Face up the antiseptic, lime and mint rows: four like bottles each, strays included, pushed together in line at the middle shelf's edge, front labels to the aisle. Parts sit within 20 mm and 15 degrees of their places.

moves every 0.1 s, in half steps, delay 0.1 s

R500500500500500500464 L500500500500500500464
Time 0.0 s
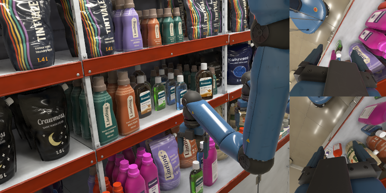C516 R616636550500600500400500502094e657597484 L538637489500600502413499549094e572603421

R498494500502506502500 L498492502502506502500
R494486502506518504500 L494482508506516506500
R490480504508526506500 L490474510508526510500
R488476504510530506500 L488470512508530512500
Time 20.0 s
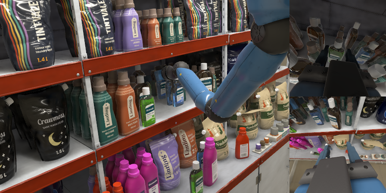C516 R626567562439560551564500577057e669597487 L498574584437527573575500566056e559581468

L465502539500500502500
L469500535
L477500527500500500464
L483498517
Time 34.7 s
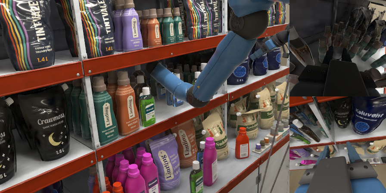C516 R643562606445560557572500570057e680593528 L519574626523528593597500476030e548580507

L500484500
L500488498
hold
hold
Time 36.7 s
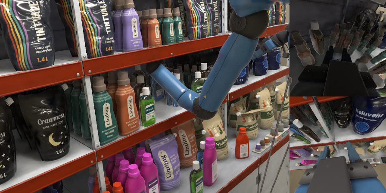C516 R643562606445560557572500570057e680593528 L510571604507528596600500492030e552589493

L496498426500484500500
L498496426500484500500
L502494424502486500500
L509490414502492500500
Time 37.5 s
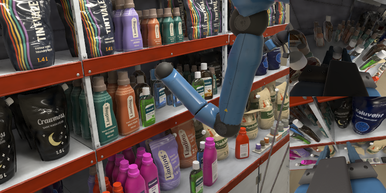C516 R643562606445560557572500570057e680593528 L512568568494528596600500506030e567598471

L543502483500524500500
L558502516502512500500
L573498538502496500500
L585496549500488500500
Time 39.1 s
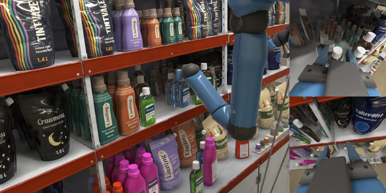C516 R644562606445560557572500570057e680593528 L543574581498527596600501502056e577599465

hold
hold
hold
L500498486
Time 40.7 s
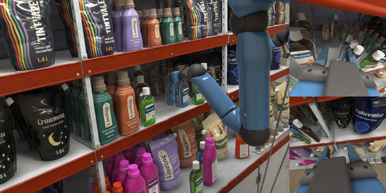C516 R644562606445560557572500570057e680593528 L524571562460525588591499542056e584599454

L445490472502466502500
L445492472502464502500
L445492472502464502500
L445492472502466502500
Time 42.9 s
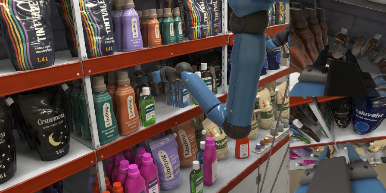C516 R643562606445560557572500570057e680593528 L487568556419520554556500583054e574599469

hold
hold
L500498498500500500490
L500498498500500498490
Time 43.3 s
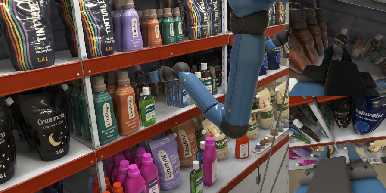C516 R643562606445560557572500570057e680593528 L486568557419520554556500583032e573599470

hold
L502492500
L502488500
L502482498
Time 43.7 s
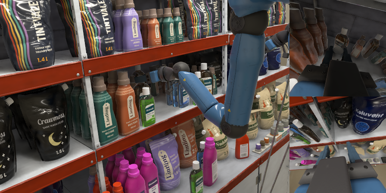C516 R643562606445560557572500570057e680593528 L486568557419521554556500583032e573599470

L502480498
hold
L502490498
hold
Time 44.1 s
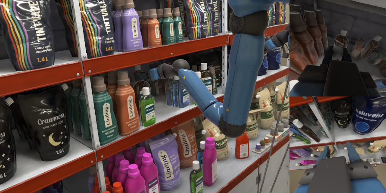C516 R643562606445560557572500570057e680593528 L486565557419521554556500583032e572598472

L500496498502500502500
hold
L502496498
hold
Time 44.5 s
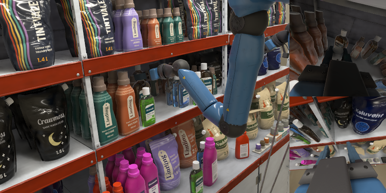C516 R643562606445560557572500570057e680593528 L486565557419521555556500583032e572598472

L508494492
L517490481
L527490467498504500500
L535494457500506502500
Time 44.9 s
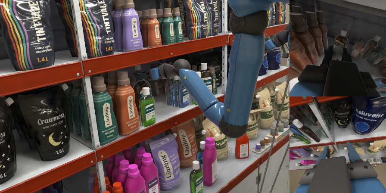C516 R643562606445560557572500570057e680593528 L487564555419521554556500583032e573599470

L533500459
L523504471500502500500
L512510486500502500500
L504516496500502500526
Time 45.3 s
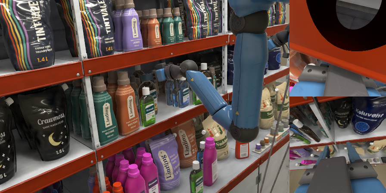C516 R643562606445560557572500570057e680593528 L494565547420521557558500581032e579599462

L500516500500500500500
L500506500
hold
hold
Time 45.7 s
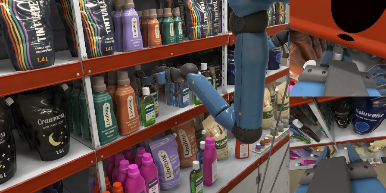C516 R643562606445560557572500570057e680593528 L494568547421521557559500581033e580599460

L502500498
hold
hold
hold
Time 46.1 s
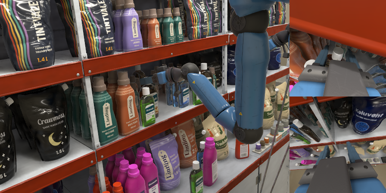C516 R644562606445560557572500570057e680593528 L494567547421521557559500581058e581599459

hold
hold
L512498490
L527498481
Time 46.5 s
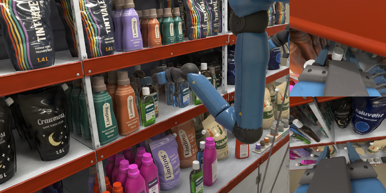C516 R643562606445560557572500570057e680593528 L494568547421521557559500581058e581599459

L535498475
L539498473500498500497
L536498491500494500500
L530498513500488498500
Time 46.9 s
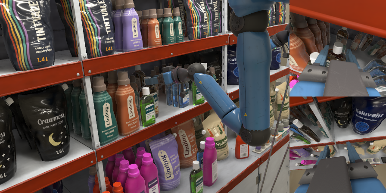C516 R643562606445560557572500570057e680593528 L501567542420521557558500581058e585599453

L529500537498480496500
L528498555498476496500
L512496566498476496500
L490500572498478498500
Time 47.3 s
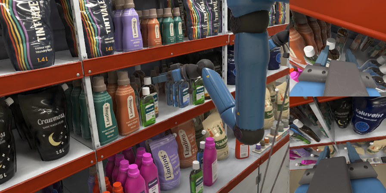C516 R644562606445560558572500570057e680593528 L508567548414523545546500589055e580599460

L462504569498480498500
L440510560500478498500
L433520546500478496500
L439530534498478496500
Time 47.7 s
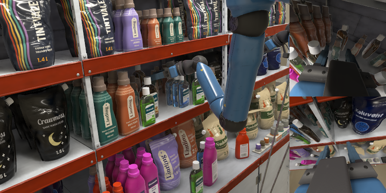C516 R644562606445560557572500570057e680593528 L501568564408524529530500595055e574597482

L459532521498482496500
L480526507500488496500
L494514500500494498500
L500506498500498500500
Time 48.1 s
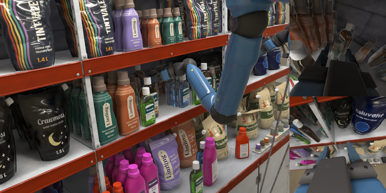C516 R643562606445560557572500570057e680593528 L491574569405527516516500599055e570593491

hold
hold
hold
hold
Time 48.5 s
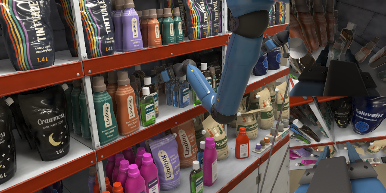C516 R644562606445560557572500570057e680593528 L491575569405527515515500599055e570593492

hold
L500500500
hold
hold
hold
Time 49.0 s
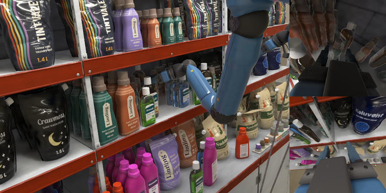C516 R644562606445560557572500570057e680593528 L491575569405527515516500599055e570593492

L488500504
L474502505500498500500
L458502507
L448502508500500498500
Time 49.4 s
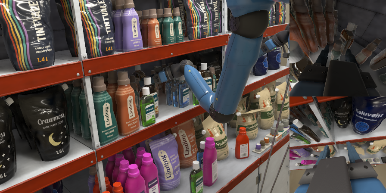C516 R644562606445560557572500570057e680593528 L487576570405527514515500599055e568593493

L450502506
L456500505500500500464
L468500503
L480498503
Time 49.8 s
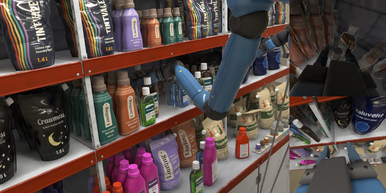C516 R643562606445560557572500570057e680593528 L476576572405528514514500599054e564591496

hold
L498500500
L500500500500500500490
L500500500500500500490
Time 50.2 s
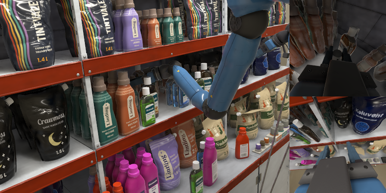C516 R644562606445560557572500570057e680593528 L475576572405528514515500599031e562590497

L500498500500500500490
L500494500
L500488500
L500484500
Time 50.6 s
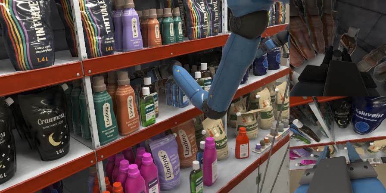C516 R643562606445560557572500570057e680593528 L475576572405528514514500599031e562590497

L502484498
L502488498
hold
hold
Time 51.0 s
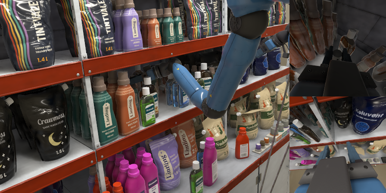C516 R643562606445560557572500570057e680593528 L475573572405528514514500599031e562589498

hold
L488494510
L475492521502502502500
L473500523
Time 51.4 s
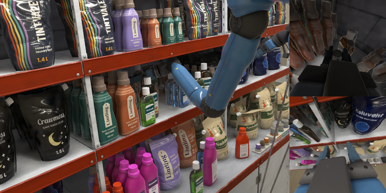C516 R644562606445560557572500570057e680593528 L473572574405528514515500599031e561589499

L477508519
L488516510
L496518504500500500524
L502512500
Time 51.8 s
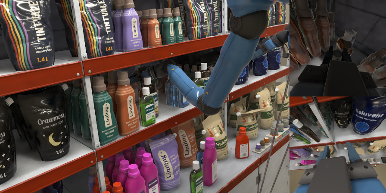C516 R643562606445560557572500570057e680593528 L468575577405527515515500599031e559587502

hold
L502500498
hold
hold
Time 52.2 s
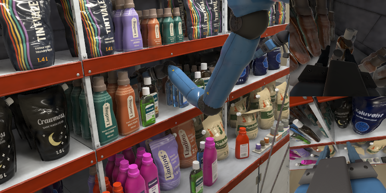C516 R644562606445560557572500570057e680593528 L469576577405527515515500599055e559587501

hold
hold
hold
L514498496
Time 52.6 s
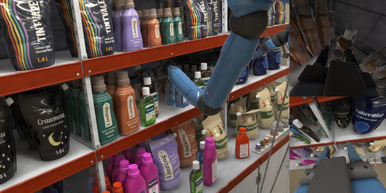C516 R643562606445560557572500570057e680593528 L469576577405527515515500599055e559587501

L528498495
L540498493
L546496493500500500503
L534492495500502502500
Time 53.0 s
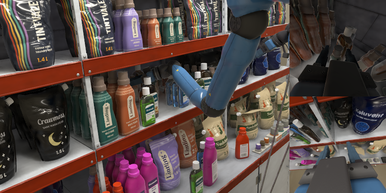C516 R643562606445560557572500570057e680593528 L476576576405527515515500599055e561589500

L512488498500504504500
L484476504502508506500
L462466511502514510500
L451468523504516512497
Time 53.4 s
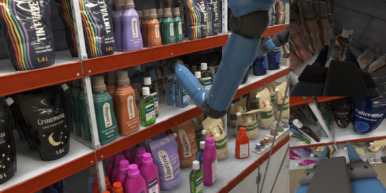C516 R644562606445560557572500570057e680593528 L476572576405523520520500598058e563590498

L453476533504516512500
L465484531502514510500
L479490523502510506503
L490496514
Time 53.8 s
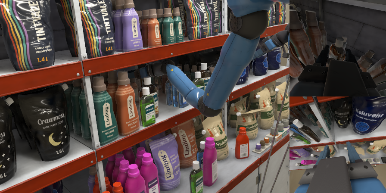C516 R643562606445560557572500570057e680593528 L467567583406515530531500595055e558588500

L496498506500502502500
hold
hold
hold
hold
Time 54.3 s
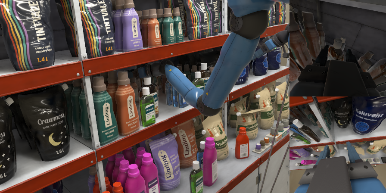C516 R643562606445560557572500570057e680593528 L466567584406514532532500595058e557587500

hold
L488502502
L474502505
L460502511
L452504513502500500500
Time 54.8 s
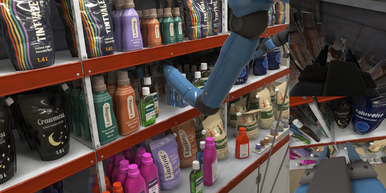C516 R644562606445560557572500570057e680593528 L463567585406514532532500595058e556586501

L452502515
L458502513500500500464
L470500509
L482498505
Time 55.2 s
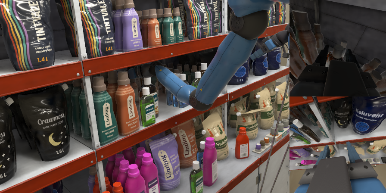C516 R643562606445560557572500570057e680593528 L453568588406514532532499595058e550582505

L492498502
hold
hold
L500500498500500500490
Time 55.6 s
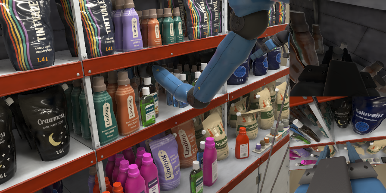C516 R644562606445560557572500570057e680593528 L450568589406514532532500595033e549581506

L500500498500500500490
L500498500
L500494500
L500488500
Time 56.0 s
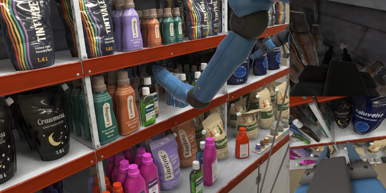C516 R644562606445560557572500570057e680593528 L450568589406514532532500595032e549581506

L500482498
L502478498
hold
L504488498
